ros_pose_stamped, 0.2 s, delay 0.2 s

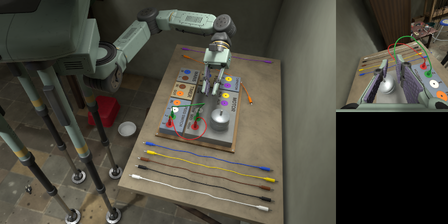R 603 -116 210, -32 -82 -47, -85 47 -24, 20. Base. Camera 405 -749 845, 5 65 -76, 100 -8 0
pose: {position: {x: 0.6027, y: -0.1157, z: 0.2101}, orientation: {x: 0.383, y: -0.768, z: 0.346, w: 0.379}}
gripper: {position: 0.0200}
base: {forward: 0.0000, left: 0.0000, turn_left: 0.000}

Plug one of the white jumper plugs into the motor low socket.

pose: {position: {x: 0.6379, y: -0.2151, z: 0.2287}, orientation: {x: 0.291, y: -0.866, z: 0.323, w: 0.248}}
base: {forward: -0.0001, left: 0.0000, turn_left: 0.000}
